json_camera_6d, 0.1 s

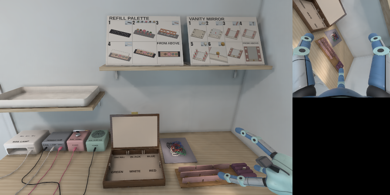R 287 183 421, -29 4 96, 82 -50 27, 142, tips 0 -82 147, 71 41 147, -71 41 147. Base. Head -9 20. Camera 1438, 0 -94 -34
{"arm": {"position": [0.287, 0.183, 0.421], "rotation": [-0.492, -0.864, -0.109, 0.822, -0.502, 0.268], "gripper": 0.142, "thumb": [0.000, -0.082, 0.147], "index": [0.071, 0.041, 0.147], "middle": [-0.071, 0.041, 0.147]}, "base": [0.000, 0.000, 0.000], "head": [-0.153, 0.349]}

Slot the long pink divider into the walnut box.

{"arm": {"position": [0.287, 0.183, 0.423], "rotation": [-0.492, -0.864, -0.108, 0.822, -0.502, 0.269], "gripper": 0.142, "thumb": [0.000, -0.082, 0.147], "index": [0.071, 0.041, 0.147], "middle": [-0.071, 0.041, 0.147]}, "base": [0.055, -0.006, -0.002], "head": [-0.153, 0.350]}
